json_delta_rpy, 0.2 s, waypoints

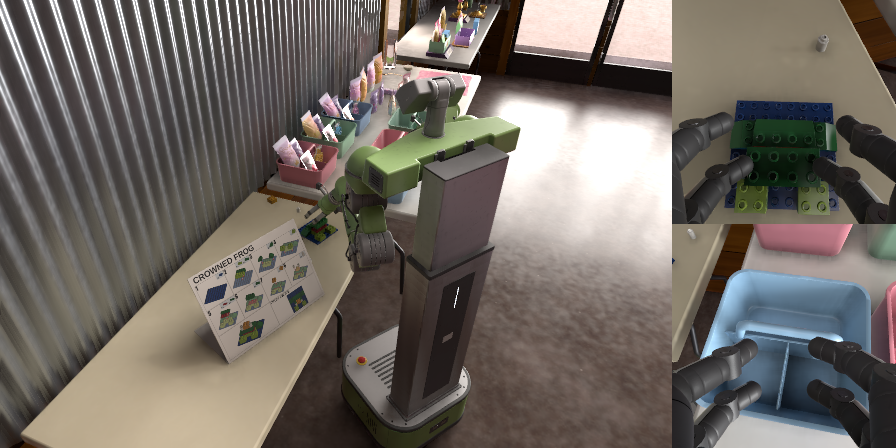R 541 -353 225, 45 47 -76, 72 -69 0, 36, tips 18 -26 147, 18 26 147, -18 26 147, -18 -26 147. L 480 137 90, 57 18 -80, 30 -95 0, 75, tips 18 46 147, 18 -45 147, -18 -32 147, -18 31 147. Base. Camera -924 959 1279, 67 -43 -60, -54 -84 1

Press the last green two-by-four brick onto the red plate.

{"right": {"position": {"x": 0.0, "y": 0.1, "z": 0.1}, "thumb": {"thumb_x": 0.0, "thumb_y": 0.0, "thumb_z": 0.4}, "index": {"index_x": 0.0, "index_y": 0.3, "index_z": 0.1}, "middle": {"middle_x": 0.0, "middle_y": 0.3, "middle_z": 0.1}, "ring": {"ring_x": 0.0, "ring_y": -0.3, "ring_z": 0.1}}, "left": {"position": {"x": 2.6, "y": -0.1, "z": -8.1}, "rotation": {"roll": 0.0, "pitch": -0.1, "yaw": 0.0}, "grip": 0.60, "thumb": {"thumb_x": 0.0, "thumb_y": -0.5, "thumb_z": 0.0}, "index": {"index_x": 0.0, "index_y": -0.3, "index_z": 0.0}, "middle": {"middle_x": 0.0, "middle_y": 16.0, "middle_z": -4.0}, "ring": {"ring_x": 0.0, "ring_y": -15.9, "ring_z": -4.0}}, "base": {"forward": 0.0, "left": -0.1, "turn_left": 0.0}}
